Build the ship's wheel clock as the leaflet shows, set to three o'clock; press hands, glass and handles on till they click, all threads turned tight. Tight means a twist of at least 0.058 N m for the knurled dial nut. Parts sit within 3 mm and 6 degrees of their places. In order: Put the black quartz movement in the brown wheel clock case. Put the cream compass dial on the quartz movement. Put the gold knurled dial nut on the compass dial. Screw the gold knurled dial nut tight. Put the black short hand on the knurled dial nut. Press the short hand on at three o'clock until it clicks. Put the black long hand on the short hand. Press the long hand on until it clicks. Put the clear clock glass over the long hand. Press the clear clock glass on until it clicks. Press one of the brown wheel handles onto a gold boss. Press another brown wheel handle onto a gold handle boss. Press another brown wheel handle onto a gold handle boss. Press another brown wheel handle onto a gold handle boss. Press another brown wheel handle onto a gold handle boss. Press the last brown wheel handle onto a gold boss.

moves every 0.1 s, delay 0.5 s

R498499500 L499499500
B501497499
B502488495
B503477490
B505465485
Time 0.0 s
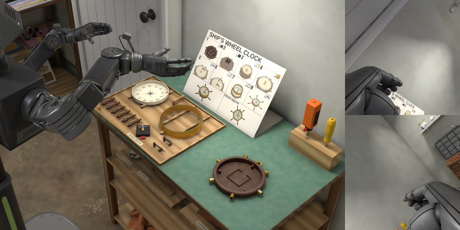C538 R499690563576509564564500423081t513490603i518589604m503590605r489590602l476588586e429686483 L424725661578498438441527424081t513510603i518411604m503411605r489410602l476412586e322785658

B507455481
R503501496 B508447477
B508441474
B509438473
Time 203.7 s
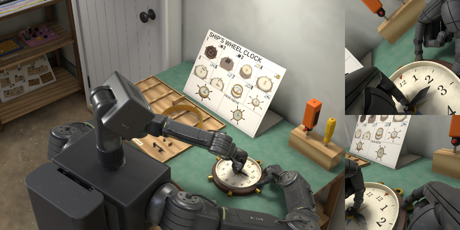C538 R573803541440574530544499590039t516504604i515576606m505537561r492534554l483533549e575748438 L553802551501600500428500431002t513472604i513451605m505463562r492466555l482467550e463751558

Ll500499499
hold
hold
L499500500500502500500
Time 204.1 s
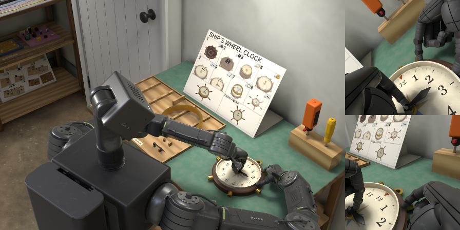C538 R573803541440574530544499590039t516504604i515576606m505537561r492534554l483533549e575748438 L553802551501600500428500431001t512471603i514451605m505463558r492466552l482467547e463751558

L499500500500504500500
L499500500500507500500
L499500500500510500500
L500500500500511500500
L499500501500511500500
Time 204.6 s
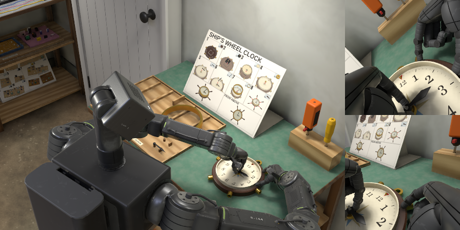C538 R573803541440574530544499590039t516504604i515576606m505537561r492534554l483533549e575748438 L553802551501600500428500431002t513471604i513451605m505463557r492465551l482466546e463751558

L499500500500508500500e497496504
L499499500500506500500i501504499
hold
hold
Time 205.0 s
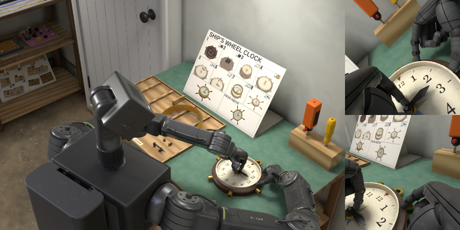C538 R573803541440574530544499590039t516504604i515575606m505537561r492534554l483533549e575748438 L553802551500600500423500436002t513471604i513451605m505463557r492465551l482466546e463751559

L499500500
hold
hold
hold
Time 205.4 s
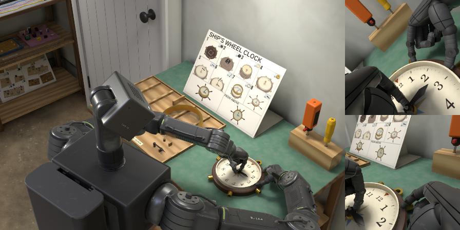C538 R573803541440574530544499590039t516504604i515576606m505537561r492534554l483533549e575748438 L553802551500600500418500443002t513471604i513451605m505463557r492465551l482466546e461750560

L499500500500502500500
L499500500500504500500
L499500500500506500500t501497500
L499500501500508500500
L499500501500508500500
L499500501499507500500t501497499
L499500500499505500500
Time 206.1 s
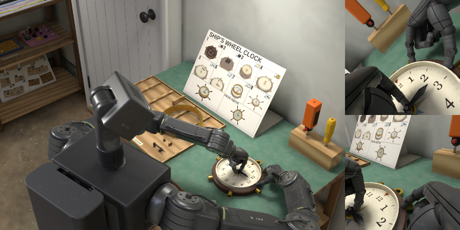C538 R573803541440574530544499590039t516504604i515576606m505537561r492534554l483533549e575748438 L553802551500600500417500445002t513471604i514451605m505463557r492465551l482466546e461750560

hold
hold
hold
hold
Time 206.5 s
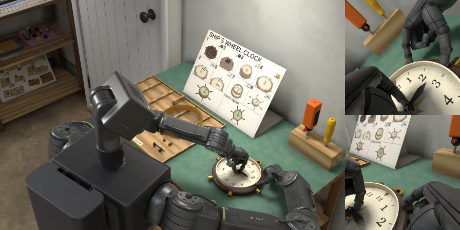C538 R573803541440574530544499590039t516504604i515576606m505537561r492534554l483533549e575748438 L553802551500600500412500452001t513471604i514451605m505463557r492465551l482466546e460750561

Lt500499499i500502499
Lt500501500i500501500
Li500499500
Lt500502500i500498500
Lt500502500i500497500
Lt500503500i500497500
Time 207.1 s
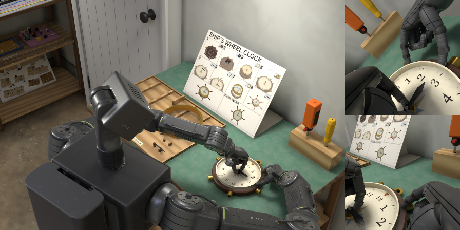C538 R573803541440574530544499590039t516504604i515576606m505537561r492534554l483533549e575748438 L553802551500600500411500455001t514471604i514451605m505463557r492465551l482466546e460750562

Lt500503500i499496500
Lm500500502r500500502l500500501
Lt499502500m500501503r500501503
Li500499500m500501503r500501504l500500501
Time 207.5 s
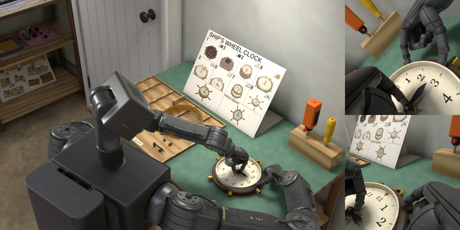C538 R573803541440574530544499590039t516504604i515576606m505537561r492534554l483533549e575748438 L553802551500600499411500455003t514472604i514450605m505463557r492465551l482466546e460750562

L499499500500498500500m500501503l500500501
L500499500500496499500m500500502l500500501
L501498499500491499500m500500502l500501503
L501498498500485500500m500499501
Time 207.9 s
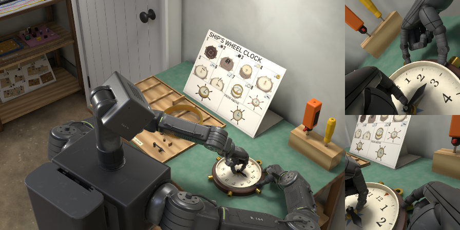C538 R573803541440574530544499590039t516504604i515576606m505537561r492534554l483533549e575748438 L553802550500600499411500455009t513476604i513445605m505463558r492465552l482466546e460750562

L503498496500484500500
L506498493500487500500
L509499490
L510499488
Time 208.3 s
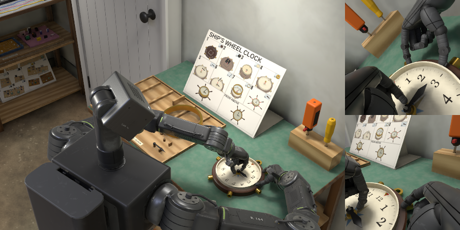C538 R573803541440574530544499590039t516504604i515576606m505537561r492534554l483533549e575748438 L553802550501600499412500453010t513477604i513445605m506464561r492466555l482466548e460750562

L509500489
L507500491
L505500494
hold
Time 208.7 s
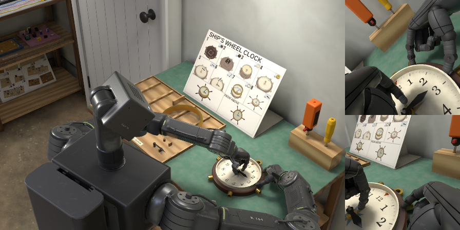C538 R573803541440574530544499590039t516504604i515576606m505537561r492534554l483533549e575748438 L555801549501600499420500440010t513477604i513445605m506463562r492466555l482467550e463751559

hold
hold
hold
L498497502t500499501i500501500
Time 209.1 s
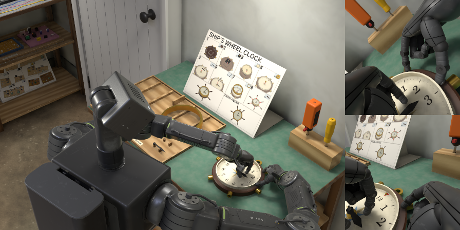C538 R573803541440574530544499590039t516504604i515576606m505537561r492534554l483533549e575748438 L558801546501600499421500439010t513477604i513445605m506463562r492466555l482467550e466751556

L496495503t500497500i500505499l500500499
L493495507t500499500i500502500l501500500e497495506
L491496509t500497499i500503499e494495508
L489498512t500499500i500499500
L488499513
L490499511
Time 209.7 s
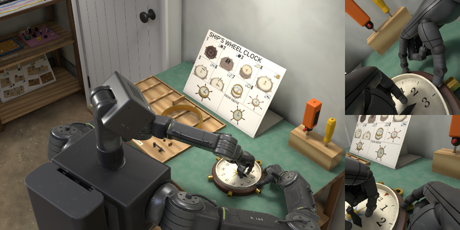C538 R573803541440574530544499590039t516504604i515576606m505537561r492534554l483533549e575748438 L558801545501600499421500439010t513477604i513445605m506463562r492466555l482467550e467751555

L492499509t500501500
hold
hold
hold
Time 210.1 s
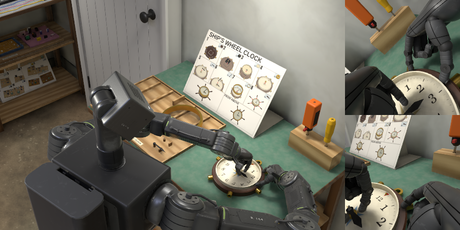C538 R573803541440574530544499590039t516504604i515576606m505537561r492534554l483533549e575748438 L556800547501600500421500439006t513474604i513448605m506463562r492466555l483467550e465750558

Lt500498500i500501500
Lt500496500i500503500
Lt500496500
Lt500499500i499500500
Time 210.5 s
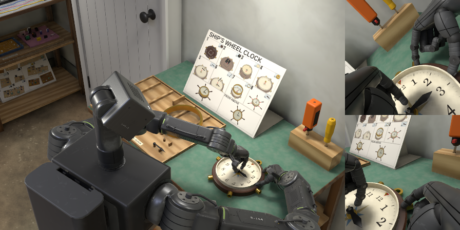C538 R573803541440574530544499590039t516504604i515576606m505537561r492534554l483533549e575748438 L554800550501600500421500439007t513474604i513447605m506463562r492466555l483467550e462750560

Lt500496499i500503499m500500499r499500499l500500499
Lt500499500i500501500m500500501r499500501l499500500
Lt500498500i500502500m500501500r499500500
Lt500498499i500502499m500500498r500499499l500500499
Lt500500501i500500501m499500500r500500501l501500500
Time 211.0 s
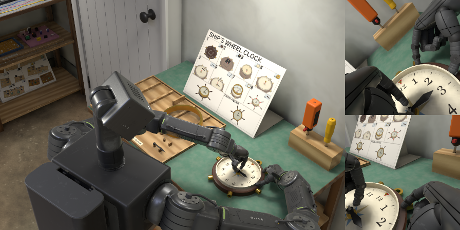C538 R573803541440574530544499590039t516504604i515576606m505537561r492534554l483533549e575748438 L554800550501600500421500439003t513472604i513449605m506463562r492466555l483467550e462750560

Lt500499500i500501500r501500500
Lt500498500i500502500m500500499r500500499l500500499
Lt500501500i500500501m500500501r500500501l500500501
Li500499500r500500501l500500501
Li500499500
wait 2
L499500501
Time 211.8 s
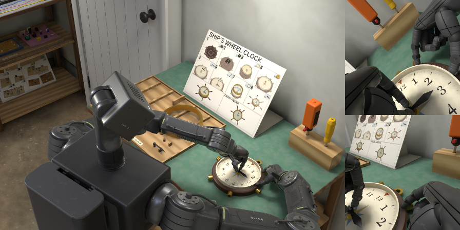C538 R573803541440574530544499590039t516504604i515576606m505537561r492534554l483533549e575748438 L554800550501600499421500439000t513468604i513452605m505463562r492466555l482467549e462750560

hold
L499501501
L499502501
L499503501
L499503500
hold
L499502500
hold
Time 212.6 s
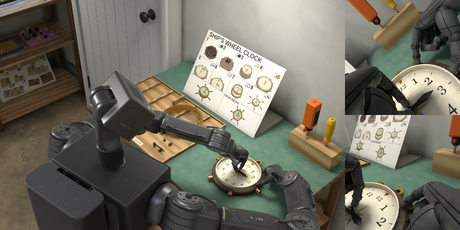C538 R573803541440574530544499590039t516504604i515576606m505537561r492534554l483533549e575748438 L554800551501600499421500439000t513470604i514452605m505463563r492466556l482467550e462750560

hold
L499502500
L499503500t500499500
hold
L499503500
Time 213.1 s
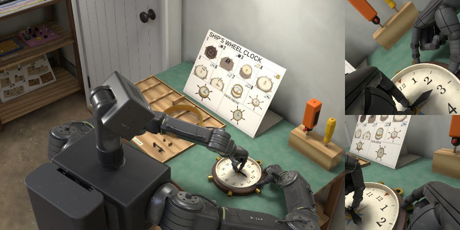C538 R573803541440574530544499590039t516504604i515576606m505537561r492534554l483533549e575748438 L554801551501600500421500439001t513471604i513451605m505463563r492466556l482467550e462750560

L499503501
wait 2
L499501500t501498500
hold
Lt501497499
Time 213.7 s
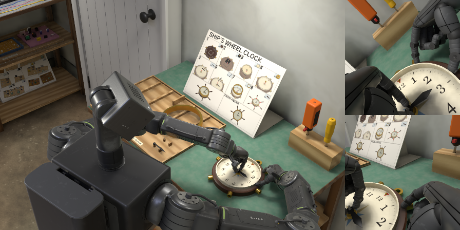C538 R573803541440574530544499590039t516504604i515576606m505537561r492534554l483533549e575748438 L553801551501600500421500439002t512471605i513450605m505463563r492466556l482467550e462750560

Lt500500499i499499500
Lt501502499i499497500
Lt501503500i499496500
hold
Lt500502500i500498500
L499498501
L499497501t499501500
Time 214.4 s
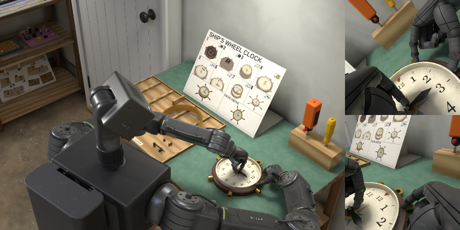C538 R573803541440574530544499590039t516504604i515576606m505537561r492534554l483533549e575748438 L553802551501600500421500439002t512471605i513450606m505463563r492466556l482467550e462751560

L499496501
Li499500500
L499498500i499500500
hold
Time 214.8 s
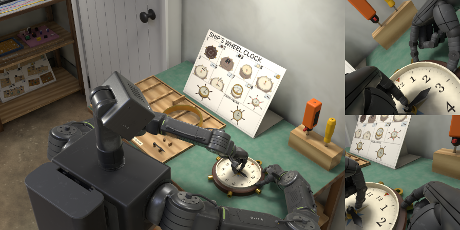C538 R573803541440574530544499590039t516504604i515576606m505537561r492534554l483533549e575748438 L553802551501600499421500439006t513474604i513447605m505463563r492466556l482467550e462751560

hold
hold
hold
Lt500497500i500503500
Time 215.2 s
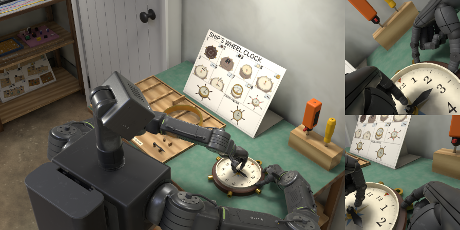C538 R573803541440574530544499590039t516504604i515576606m505537561r492534554l483533549e575748438 L553801551501600499421500439007t512475604i513447605m505463563r492466556l482467550e462750560

Lt500495500i501506500
Lt500495500
Lt500495500i501506500
Lt500498500i500502499
Lt501496498i501507497m500500499r500500499l500500499
L500500500t502491497i502511496m500500497r500500498l500500498
Lt501490496i502512496r500500497l501500498
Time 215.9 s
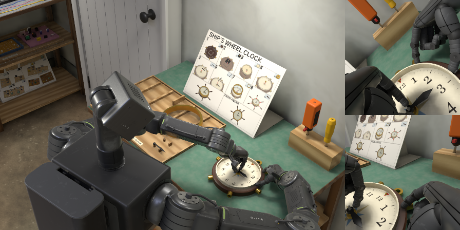C538 R573803541440574530544499590039t516504604i515576606m505537561r492534554l483533549e575748438 L553801551501600500421500439002t512472604i513450606m505463563r492466556l482467550e462750560

Lt501494498i501507498m500500497l501500498
L499502500t501495498i501504498m500500497r500500498l501500498
Lt501494498i501506498r500500498l500500498
Lt501493498i501507498m500500497r500500498l500500498
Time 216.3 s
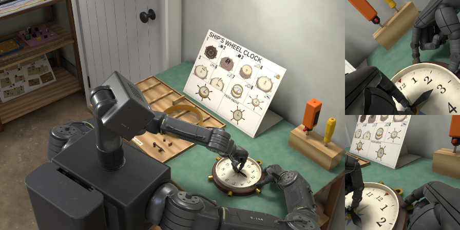C538 R573803541440574530544499590039t516504604i515576606m505537561r492534554l483533549e575748438 L553800551501600500421500439000t512470604i513452605m505463562r492466555l482467550e462750560

hold
Lt501492498i501507497m500500498r500500498l500499498
Lt502492497m500500498r500500498
hold
Lm500500498r500499498l500499499
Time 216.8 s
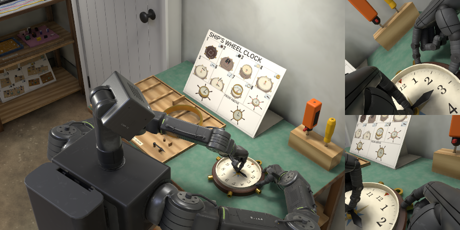C538 R573803541440574530544499590039t516504604i515576606m505537561r492534554l483533549e575748438 L554800551501600500421500439000t512467603i514456604m505463558r492466552l483467547e462750560

hold
L499503500
hold
L499504500m500499499r499499499l500499499
hold
L499505500
hold
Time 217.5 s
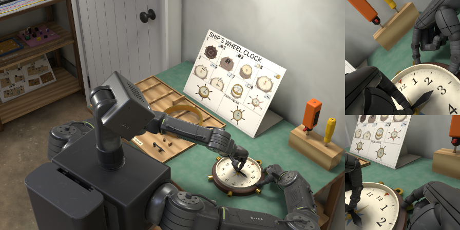C538 R573803541440574530544499590039t516504604i515576606m505537561r492534554l483533549e575748438 L554800551501600500421501439000t512467603i514457604m505462553r492465547l482465543e462750560

hold
hold
L498505500
L498506500
hold
hold
L499507500
hold
L499507500
L499507500500500501500
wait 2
L498505500
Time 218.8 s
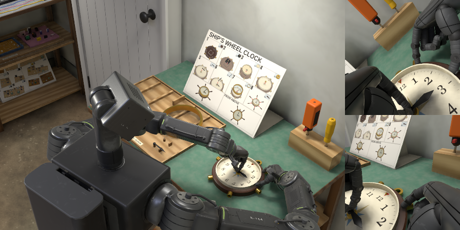C538 R573803541440574530544499590039t516504604i515576606m505537561r492534554l483533549e575749438 L554800551501600500421501439000t512467603i514457604m505462553r491465547l482465543e462750560

L498502500t502494498i501505498r500499500
L498500500t500498499i500502499r500499500
L498498500t500501500i500499500r500501500
L497494499t500502500i500499500r500501500
L496489498t500502500i500499500
R497505500 L495485497t500503500i500499499e499488505
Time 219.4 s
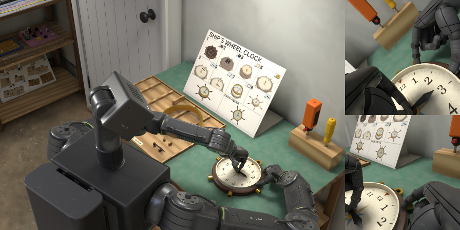C538 R573803541440574530544499590039t516505604i514576606m505537561r492534554l483533549e575749438 L554800551501600500421501439000t512467603i514457604m505462553r491465547l482465543e462750560

L494484497t500505501i499494500m500500501r500500501l500501501e499485506
L495488497t501505501i499492501m500499503r500502502l500500502e499487505
Lt501504501m500500504r500501505l500501503
Lt500503501i499496501m500502506l501503504
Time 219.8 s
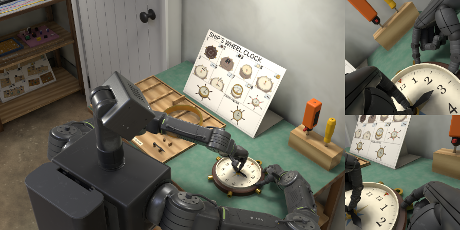C538 R573803541440574530544499590039t516504604i515576606m505537561r492534554l483533549e575749438 L553800551500600500421500439000t512469603i514454605m505462553r491465547l482465543e462750560

Lt500502500m500501504r500500503l501502504
Lm500500503r500500502l500500502
Lm500500502r500500502l500500502
L498500501m500500502
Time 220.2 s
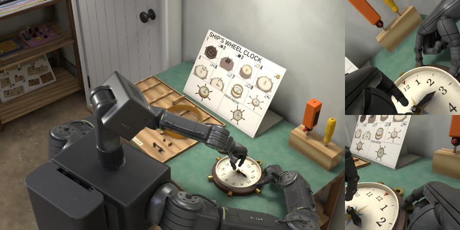C538 R573803541440574530544499590039t516504604i515576606m505537561r492534554l483533549e575748438 L552795549501600500421500439006t512474604i513448605m505462555r492466549l481465544e461746562

L493500504499501499500r500500502
L484499509497503499500m500500502l500500501
L469499518494507498500
L455498526492511497500
L443498532490514496500e429500533
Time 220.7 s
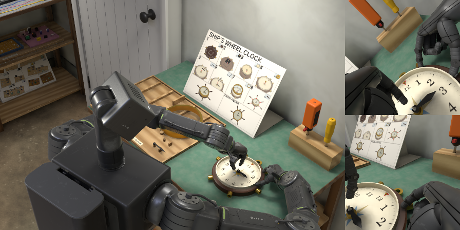C538 R573803541440574530544499590039t516504604i515576606m505537561r492534554l483533549e575748438 L552795549500600500421500439009t512476604i512445606m505463560r492466553l482467548e461746562

L437498534489515495500e421497530
L434498535488515495500e418494524
L434497536487516495500
L434497536487516495500
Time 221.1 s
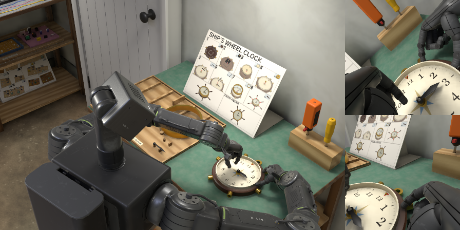C538 R573803541440574530544499590039t516504604i515576606m505537561r492534554l483533549e575749438 L546795552502600496419499442009t513476604i512445606m505463562r492466555l482467550e457746565

L434497537487516495500
L434497536488516495500
L435497537488515495500
L437499535489514495500
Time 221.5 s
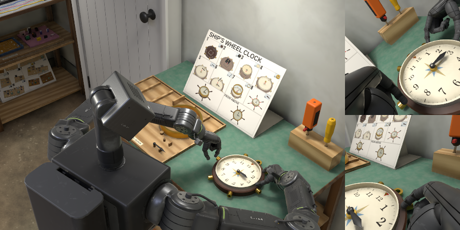C538 R573803542440574530544499590039t516504604i515576606m505537561r492534554l483533549e575749438 L528794562505599485410498455009t513476604i512445606m505463562r492466555l482467550e434746575

L440501534490512496500
L444504531493509497500
L448507528495507498500
L453510525
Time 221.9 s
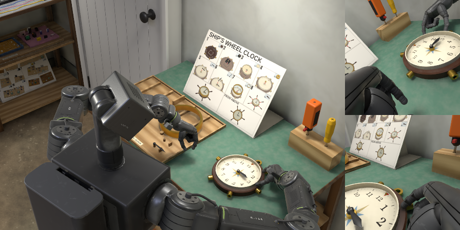C538 R573803542440574530544499590039t516504604i515576606m505537561r492534554l483533549e575749438 L507794572506596471404498472009t513476604i512445606m505463562r492466555l482467550e410744576

L458512522e480498493
L467510517
L476508512
L486504507500500500500
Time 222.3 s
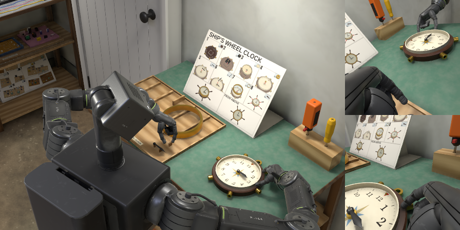C538 R573803542440574530544499590039t516504604i515576606m505537561r492534554l483533549e575749438 L489794582506592461401500484009t513476604i512445606m505463562r492466555l482467550e395744573

hold
hold
hold
hold
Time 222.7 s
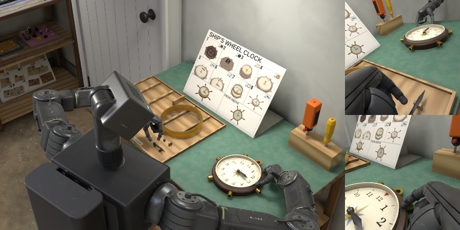C538 R573803542440574530544499590039t516504604i514576606m505537561r492534554l483533549e575749438 L476797589506591460401500487009t513476604i512445606m505463562r492466555l482467550e387744571

L501502500
L503505501
L506509501
L508512501
L508513501
L506513501
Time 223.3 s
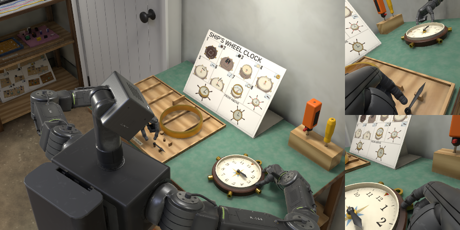C538 R573803542440574530544499590039t516504604i514576606m505537561r492534554l483533549e575749438 L473798590506591460401501487009t513476604i512445606m505463562r492466555l482467550e385743570

L504512501
L501511500
L500508500
L500506500
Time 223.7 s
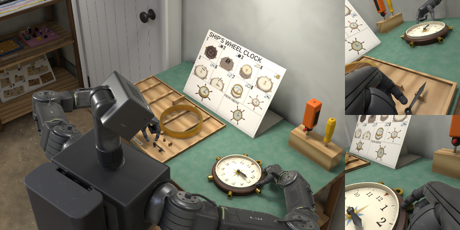C538 R573803542440574530544499590039t516504604i514576606m505537561r492534554l483533549e575749438 L475800590506591460401501487009t513476604i512445606m505463562r492466555l482467550e387745570

hold
hold
hold
Lt500498501i500504500
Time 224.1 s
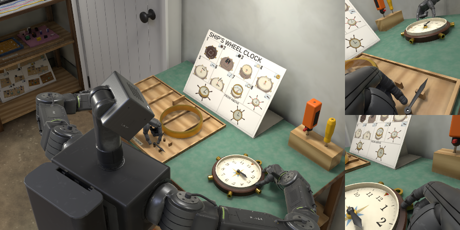C538 R573803542440574530544499590039t516504604i514576606m505537561r492534554l483533549e575749438 L476804591506591460401501487009t513476604i512445606m505463562r492466555l482467550e389747571

Lt500496501i501506500
Lt500496500
Lt500497499i500504499
Lt501494498i501506498m500500498r500500499l501500499
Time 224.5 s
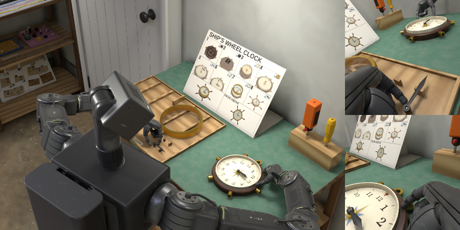C538 R573803542440574530544499590039t516504604i514576606m505537561r492534554l483533549e575749438 L476805591506591460401501487009t513476604i512445606m505463562r492466555l482467550e389747571

Lt500498500i500501500m500501500r500500501l501500500
Lt500498499i501504499r500499500
Lt500497499i501505498m500500499r500499498l500500499
Lt500496499i501506498m500500497r500500497l500500498
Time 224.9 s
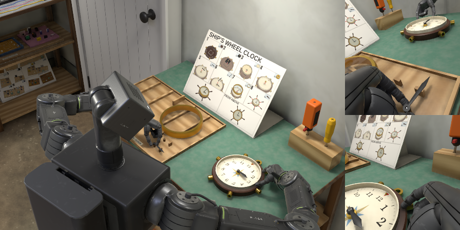C538 R573803542440574530544499590039t516504604i514576606m505537561r492534554l483533549e575749438 L476805591506591460401501487003t513473605i513450606m505463562r492466555l482467550e389747571

Lr500500498
Lm500500497r500500498l500500498
Lt500497499i500504499m500500499
Lt500499500i500501500r500499500l500500501
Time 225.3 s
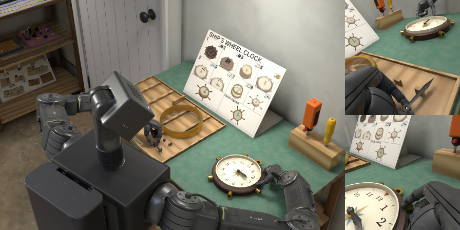C538 R573803542440574530544499590039t516504604i514576606m505537561r492534554l483533549e575749438 L477805591506591460401501487001t513471604i513451606m505464562r492466555l482467550e389747571

Lt500501500i500499500m500500502r500500501l500500501
Lt500502500i500499500
Lt500502500i500498500m500500501
Lt500502500
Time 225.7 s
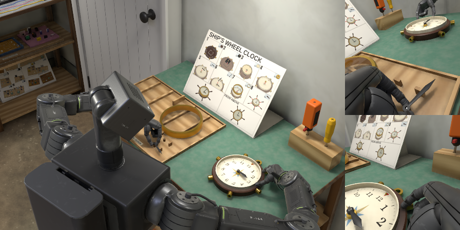C538 R573803542440574530544499590039t516504604i514576606m505537561r492534554l483533549e575749438 L477805591506591460401501487001t513471604i514451605m505464559r492466552l482467547e389747571

Lt500501500
Li500498500m500500501r500500501l500500501
Lr500500502
L500499500t500501500m500500502l500500501
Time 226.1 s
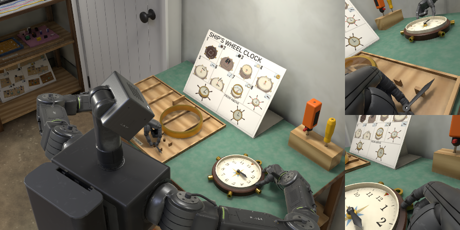C538 R573803542440574530544499590039t516504604i514576606m505537561r492534554l483533549e575749438 L476805591506591460401501487003t512472604i513450606m505464560r492466553l482467548e389747571

L500498500t500498500i500503500r500500502l501500501
Li500504499r500500501
Lt501495499i500505498m500500498r500500499l500500499
Lt501499500i500501500m499500500r500501500l500500501
Lt500497499i500504499m500500499r500500499l500500499
Lm500500498r500500498
Ll500500498
